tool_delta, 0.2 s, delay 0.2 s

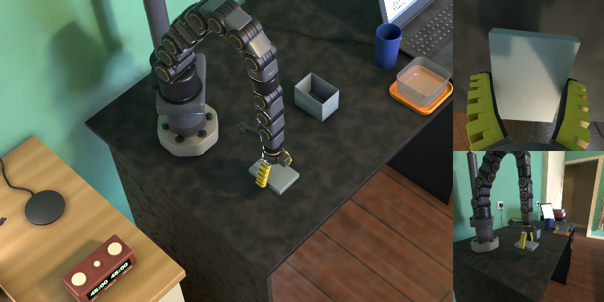R -10 1515 1076, 0 100 1, 70 -1 71, 63. Camera 2330, -7 80 60, 100 8 0

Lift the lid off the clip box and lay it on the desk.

R496459555500499501494
